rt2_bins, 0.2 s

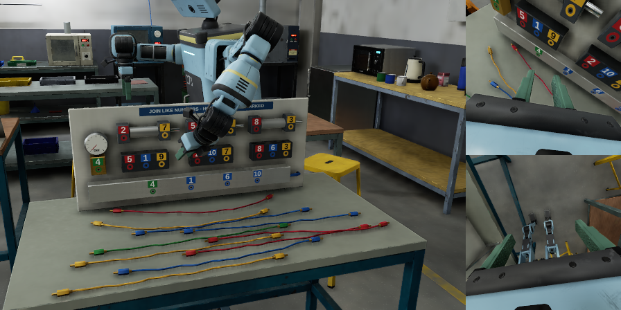R 346 -120 327, 0 0 -100, 0 -100 0, 110. L 249 500 237, 29 -70 -65, -92 -39 1, 32. Base. Camera 574 1836 671, -33 -90 -30, -94 34 1

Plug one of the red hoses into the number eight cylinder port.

0 128 128 128 128 128 128 0 125 127 126 128 128 124 181 128 128 128
